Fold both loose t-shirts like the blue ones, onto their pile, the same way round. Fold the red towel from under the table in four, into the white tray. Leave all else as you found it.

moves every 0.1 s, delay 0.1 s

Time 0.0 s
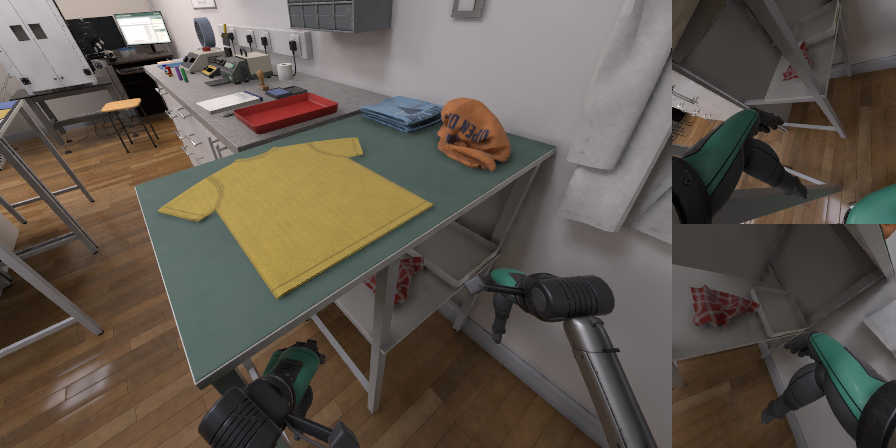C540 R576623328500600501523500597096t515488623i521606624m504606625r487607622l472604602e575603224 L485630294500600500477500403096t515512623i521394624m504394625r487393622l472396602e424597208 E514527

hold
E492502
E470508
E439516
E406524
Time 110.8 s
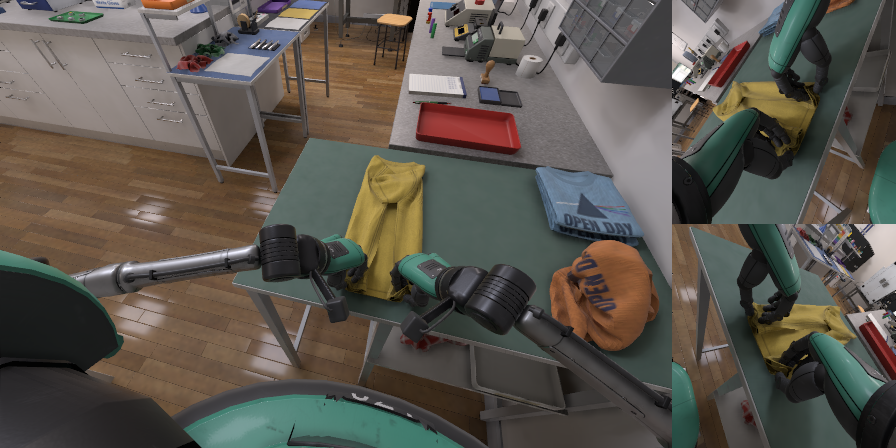C551 R537623307500600501459499591006t517544619i520563624m504566624r487566622l472568609e610582226 L508623315502600502422502438012t516463622i521437624m504434625r487437622l473435609e404575283 E515550

Rt500506498r500496500l500496500 Lr500502499
Rt500503499i500493499m500497500l500496500 Lt500498500m500502500l500501500
Rt500503500r500497500 Lt500498499m500502500l500501500
R499502500m500497500 Lt501492498i500506499m500504500r500501500l500501500
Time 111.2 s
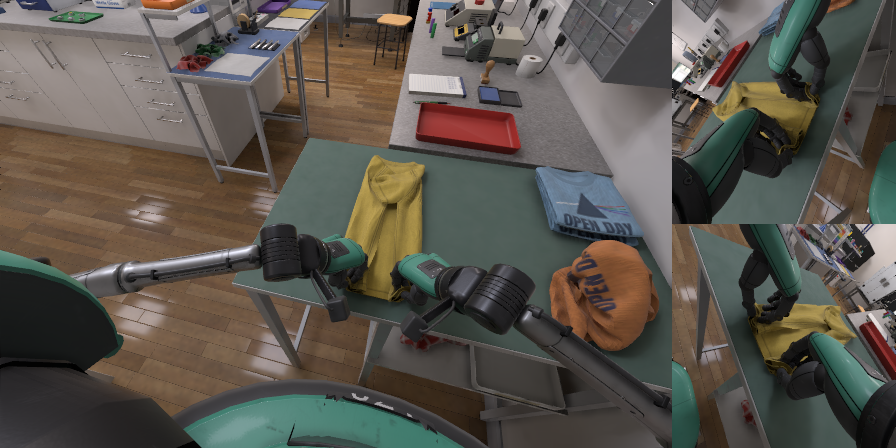C551 R537623307500600501459499591000t517547619i521561624m504563624r487562622l472563609e609582226 L508623315502600501422502438007t516460622i521439624m504436624r487439621l473438609e404575283 E515550

Ri500493498m500497500r500497500l500498500 Ll500501500
Rt499502500i500494499l500497500 Lr500502500l500501500
R500502499t499500500i500496499r500498500 Lt500497499m500503499r500503500l500503500
Rt499498501i500497499r500498500 Lt499500500i500503499
Rt499497502i500498500 Lt499503501i500502500m500502500
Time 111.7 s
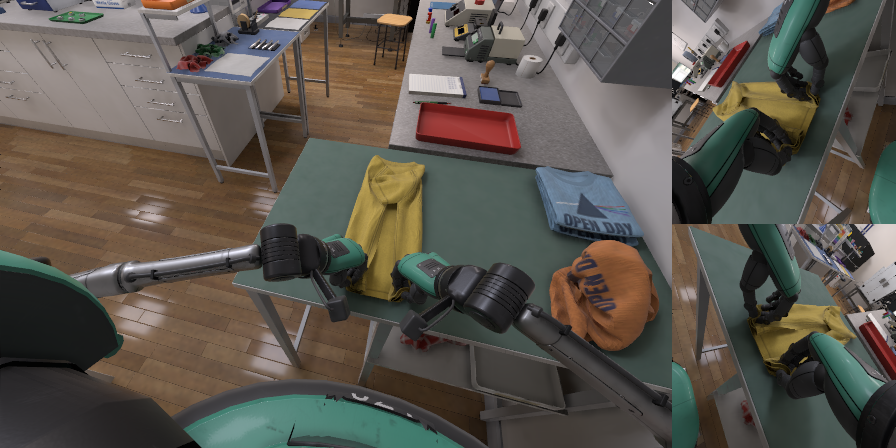C551 R537623307500600501459499591000t517545621i521559624m504561624r487559622l472560609e609582227 L508623315502600502422502438001t516456621i521441624m504439624r487442621l472440609e404575283 E515550

Rt499495502i500499500m500500501 Lt499505502i500501501m500500501
Rt499495502i500500501l500499500 Lt499505502i500500501r500501500
Rr500498500 L499502500t500504501r500502500l500501500
Rt499497501i500501500l501499500 Lt500503501m500501500l500502500
Rl501499500
Lt500502501
Rt500498501l500499500 Li500499500
Rt500501500i500499500m500499500 Lt500498500i500501500
Rt501506498i500497500m500498500 Lt500497499m500501500r500501500
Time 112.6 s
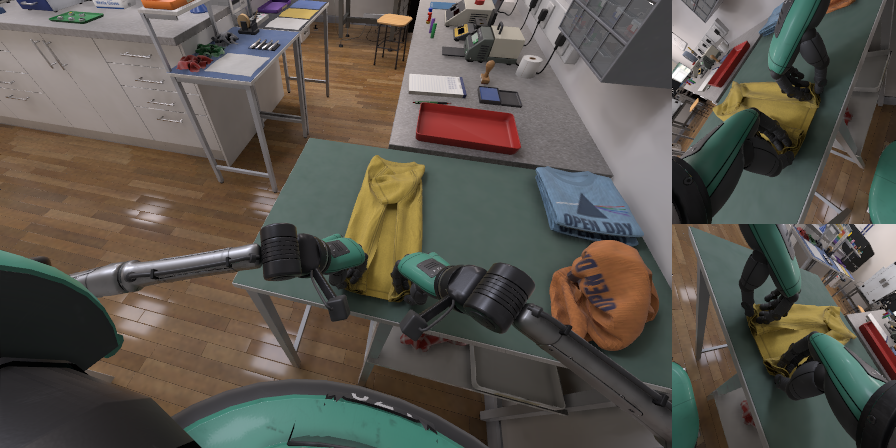C551 R537622307500600501459499591008t515537624i521560624m504561625r487556622l473558609e609582227 L508623315502600501422502438008t515463624i521441625m504440625r487444621l472443609e404575283 E515550

Rt501510496i500495499m500497499 Lt500494498i500503499m500502500
Rt502515494i500492498m501495499 Lt501489496i500506498m500504499
Rt502519492i500488496m501494498 Lt502483493i500510496m500506498
Rt503521490i499486495m501493498 L499502499t503478489i499513494m501507497
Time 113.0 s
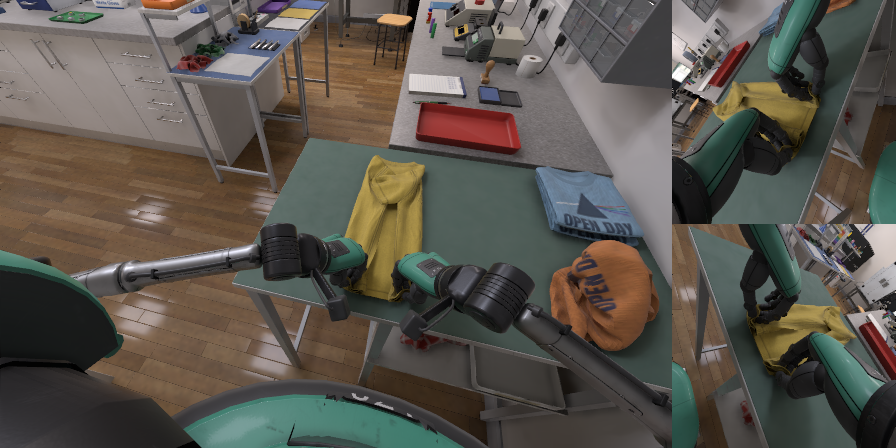C551 R537622307500600501459499591000t516544622i521559625m504559624r487556622l473558609e609582227 L508623315502600501422502438000t516456622i521443625m504443624r487445621l472443609e404575283 E515550

Rt502522489i499485494m500493497r500499500l500499500 Li499514495l500501500
Rr500498500 Li499514495m500504499r500501500
Rt503522489m500493497l500499500
Ri500484494l500499500 Lt504481490i499515494m500505498r500502500l500501500
Lm501506498
Ll500501500
Rt502523488m500493497
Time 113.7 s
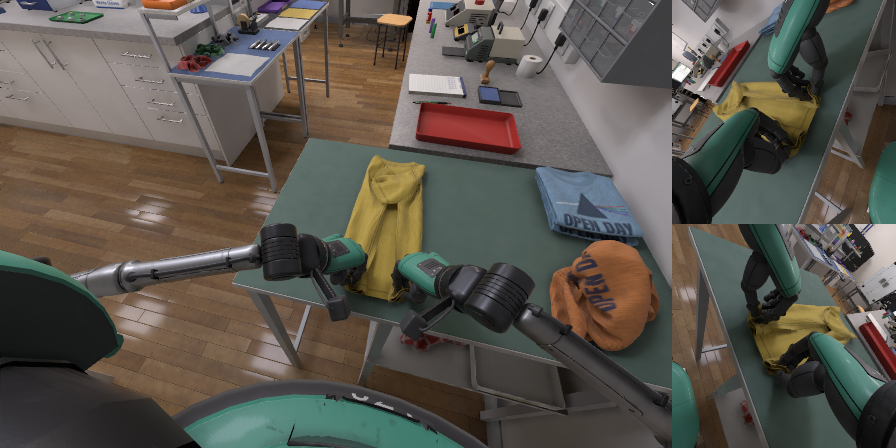C551 R537622307500600501459499591000t517544622i522559625m504558624r487554622l472556609e609582227 L508623315501600501422502438000t515453620i522444625m504445624r487447622l472445609e404575283 E515550

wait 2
Rm501493497
hold
R500498499499501500500 L499497500
R501493500499502500500 L498492500499499501500
R501490502499502500500l500499500 L499488501499498501500e500496506
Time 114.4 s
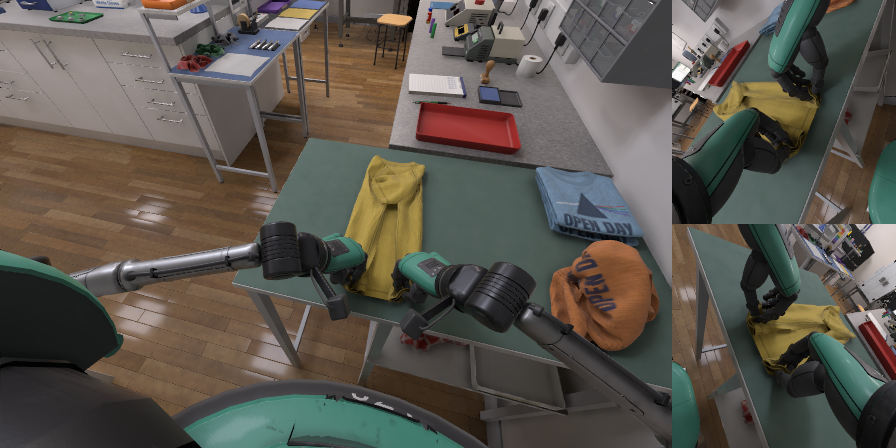C551 R537622307500600501460499591000t517544622i522559625m504558624r487554622l472556609e609582227 L508622315501600501422502438000t515452620i522444625m505445624r487447622l472445609e404575284 E515550

R502487503499502500500 L499487502500497500500
R502487503500502500500 L499487502500497500500
R501487502500502500500 L499487502
R502484505 L500483505500499500500
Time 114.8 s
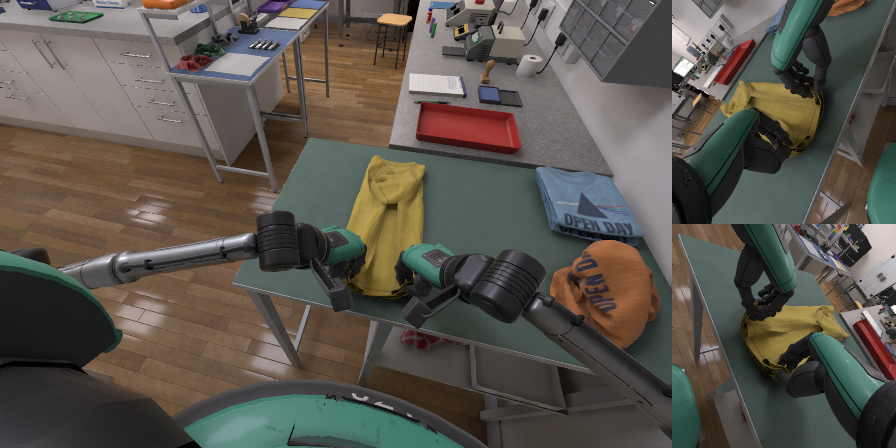C551 R538616308500600500462500593000t517544622i522559625m504558624r487554622l472555609e609582228 L507617316501600501424501435000t515452620i522444625m505445624r487447622l472445609e404573285 E515550

R503479510r500499500 L502479510
R503477513 L503478512
R503478513 L503477513
R503477512 L503477512
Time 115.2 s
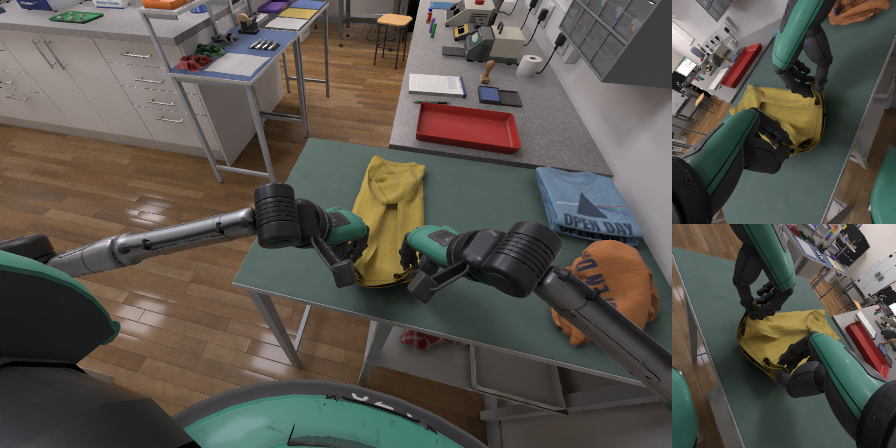C551 R539608312500600500463500593000t517544622i522559625m504558624r487553622l472555609e609581233 L508608320501600501425501434000t515452620i522444625m505445624r487447622l472445609e406572289 E515550

R503477512500501500500 L504477512
R505478516 L504478516
R505479521 L505479521
R506480524 L506481524
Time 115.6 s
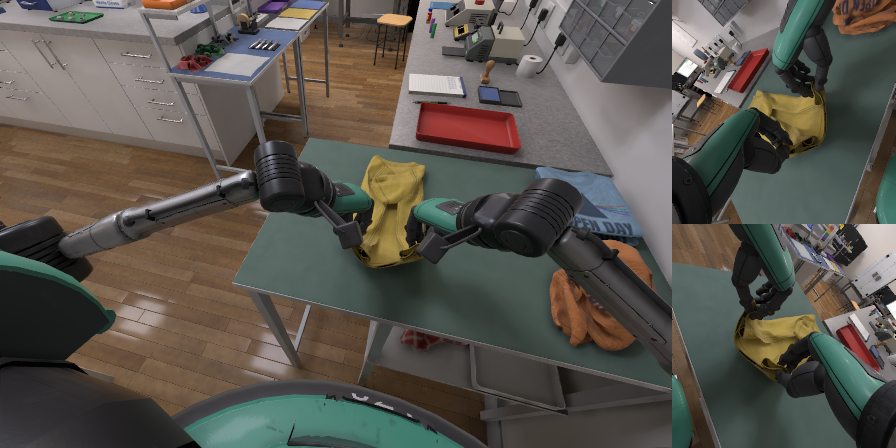C551 R541598319500600500464500593000t517544622i522559625m504558624r487553622l472555609e608579241 L510598326501600501425501434000t515452620i522444625m505445624r487447622l472445609e409570294 E515550

R506480525 L506480525
R506480524 L506480524
R506480524 L506480523
R506484525 L506484525
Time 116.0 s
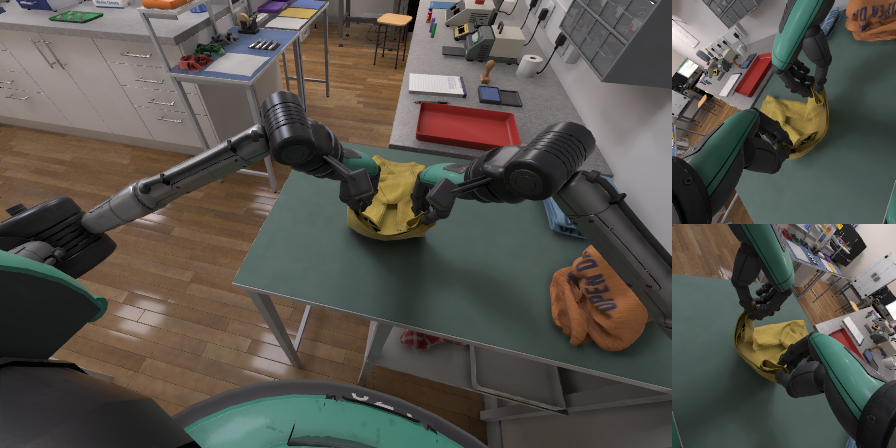C551 R543588331500600499464500593000t517544622i522559625m504558624r487553622l472555609e605576252 L513588338501600500425501434000t515452620i522444625m505445624r487447622l472445609e416568301 E515550

R507489526 L507489527
R507492527 L507492527
R507492528 L507493527
R506492527 L507493528
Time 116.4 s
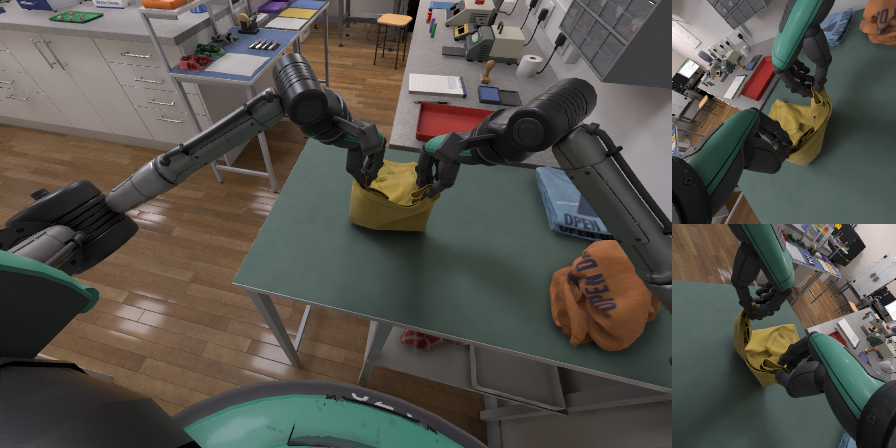C551 R546584341500600499464500593000t517544622i522559625m504558624r487553622l472555609e603573258 L515584348501600500425501434000t515452620i522444625m505445624r487447622l472445609e421566305 E515550

R506493526 L507492527
R505495518 L504494517
L501498506
hold
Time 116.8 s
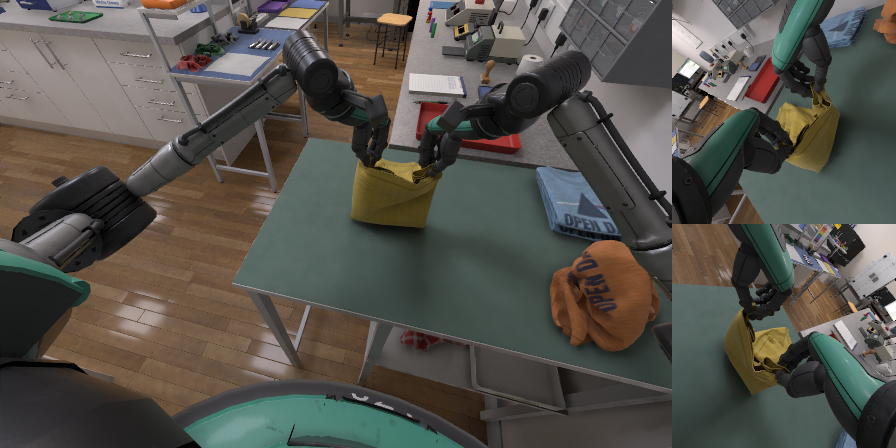C551 R548582350499600499464501593000t517544622i522559625m504558624r487553622l472555609e600570264 L517582358501600500425501434000t515452620i522444625m505445624r487447622l472445609e427564308 E515550

hold
hold
hold
L500500500500500501500
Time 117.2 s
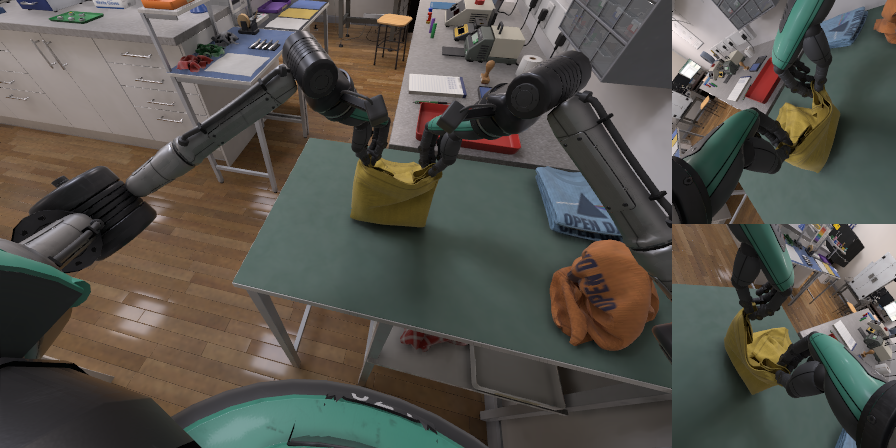C551 R548582350500600500464500593000t517544622i522559625m504558624r487553622l472555609e600570265 L518582358501600500425501434000t515452620i522444625m505445624r487447622l472445609e427564309 E515550

R500501501 L500501500
hold
hold
hold
hold
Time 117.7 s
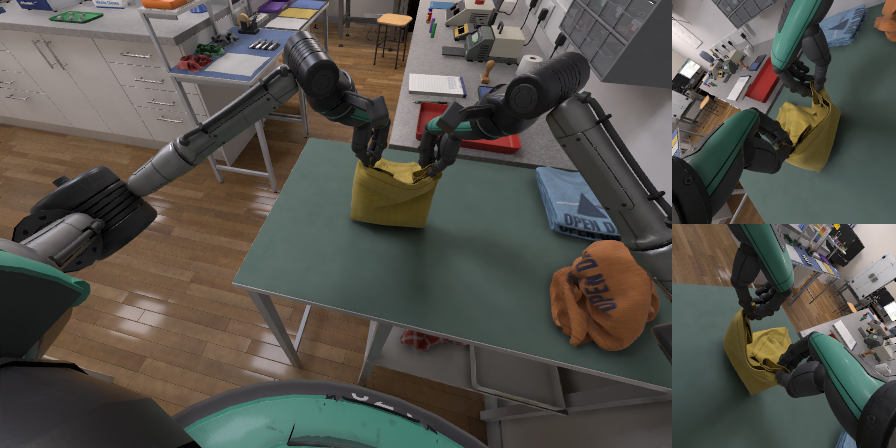C551 R548582351500600500464500593000t517544622i522559625m504558624r487553622l472555609e600570264 L517582358500600500425500434000t515452620i522444625m505445624r487447622l472445609e427564309 E515550

hold
R500499499 L500499500
R500498499e502499503 L500498500e499500502
Re502502504 Le499502504
Re501506506 Le501507505
Re500509508 Le502509506
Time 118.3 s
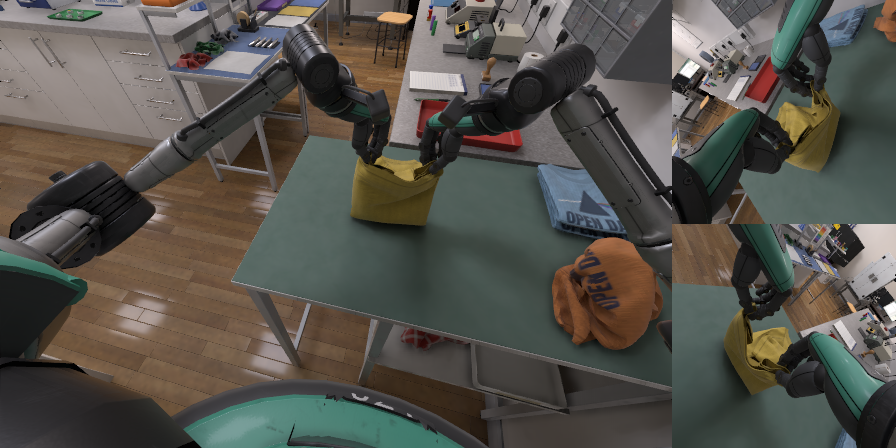C552 R548580350500600500464500593000t517544622i522559625m504558624r487553622l472555609e601568265 L517580357500600500425500434000t515452620i522444625m505445624r487447622l472445609e427563309 E515550

Re500510509 Le503511507
R500498501e500511510 L500498500e503512507
Re500512511 Le504513508
Re500513512 Le504514509
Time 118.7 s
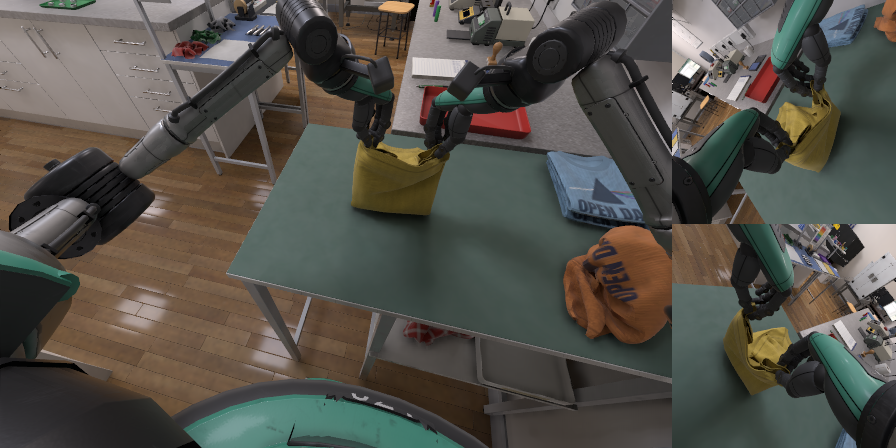C553 R548572348500600500464500593000t517544622i522559625m504558624r487553622l472555609e600565266 L517572356500600500425501434000t515452620i522444625m505445624r487447622l472445609e428559310 E515550

Rm500493497e500513512 Le504514509
Re500512512 Le505513509
Re500511512 Le505513509
Re500511511 L499500500e504512508
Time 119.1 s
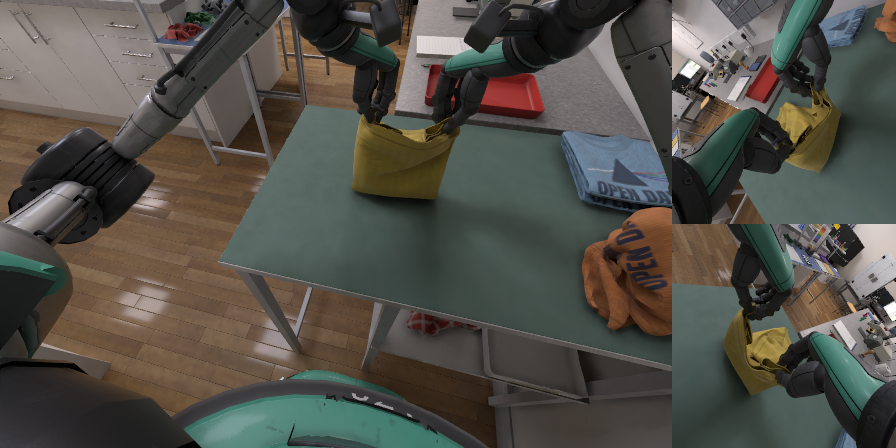C554 R547562345500600500464500593000t517544622i522559625m504558624r487553622l472555609e600561268 L516562353500600500425501434000t515452620i522444625m505445624r487447622l472445609e429556311 E515550

Re499509510 Le504510507
R500500500e499508508 Le504508506
Re500506507 L500500499e503507505
Le502505504
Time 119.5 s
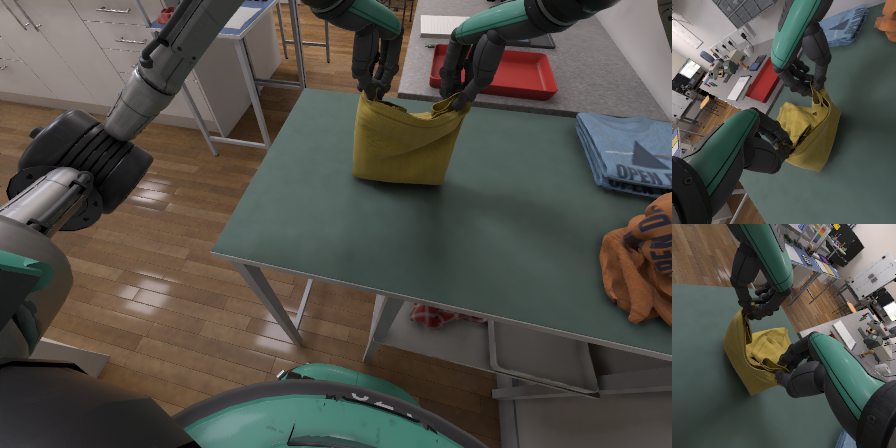C556 R546555343500600500464500593000t517544622i522559625m504558624r487553622l472555609e599558270 L515555350500600500425501434000t515452620i522444625m505445624r487447622l472445609e430553312 E515550

hold
L500500500
hold
hold
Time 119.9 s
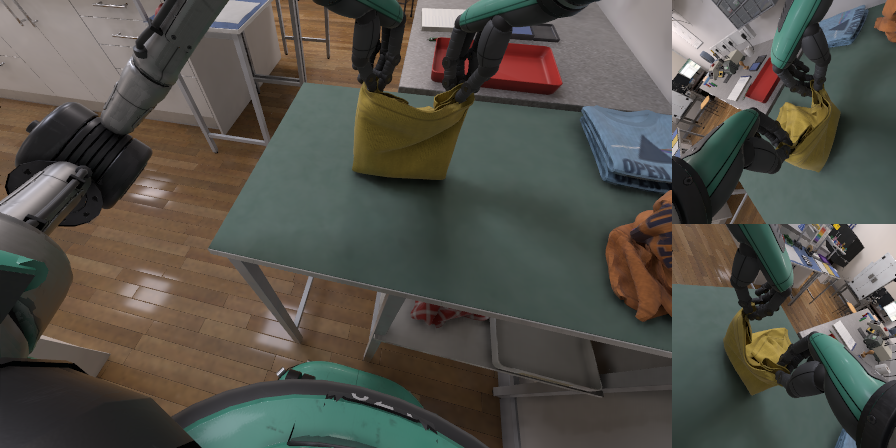C556 R546553342500600500464500593000t517544622i522559625m504558624r487553622l472555609e599557270 L515553350500600500425501434000t515452620i522444625m505445624r487447622l472445609e430552312 E515550

hold
R500501500
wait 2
R502502507499501499500 L501502507500499500500
R506505518499503499500 L503504519499497501500
